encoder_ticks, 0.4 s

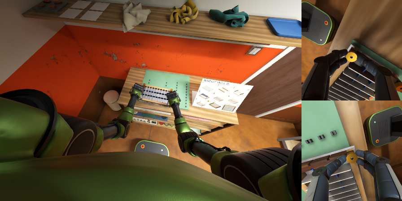R joints -18 11 73 -21 -56 -142, 555 -94 884, -9 2 -100, -97 22 10, 21, tips 0 -20 145, 12 18 147, -12 17 146. L joints -4 11 74 -19 -55 -145, 574 213 887, -8 -5 -100, 90 42 -10, 22, tips 0 21 146, 12 -18 147, -12 -18 147. Torso joints 803. Base. Camera 97 12 1789, 45 8 -89, 18 -98 0
1844,2174,2884,1813,1414,435,21,0,-20,145,12,18,147,-12,17,146,2008,2174,2890,1834,1422,402,22,0,21,146,12,-18,147,-12,-18,147,803,0,0,2048

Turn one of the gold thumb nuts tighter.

1813,2266,2755,1655,1057,1159,3,0,-4,140,12,7,144,-12,7,143,1973,2256,2783,1655,1085,1092,34,0,28,146,12,-24,146,-12,-24,147,803,0,0,2048
